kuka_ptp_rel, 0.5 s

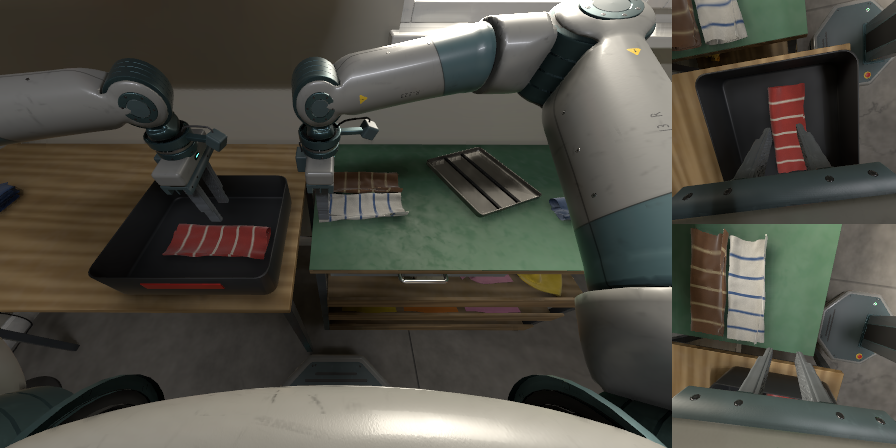R joints 106 14 -97 113 -82 82 8, 491 30 157, 7 1 -100, -100 0 -7, 42. L joints 105 57 -97 128 96 -89 -20, 487 281 156, 7 1 -100, -100 0 -7, 45. Torso joints 636. Base. Head 0 52. Camera 130 2 553, 61 0 -79, 0 -100 0

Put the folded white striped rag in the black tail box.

R: PTP_REL {A1 -0.88, A2 14.26, A3 -2.15, A4 0.81, A5 -1.27, A6 0.49, A7 -13.46}
L: PTP_REL {A1 -2.32, A2 -16.80, A3 0.22, A4 -9.40, A5 -0.25, A6 2.27, A7 7.33}
L: GRIP(51.1)
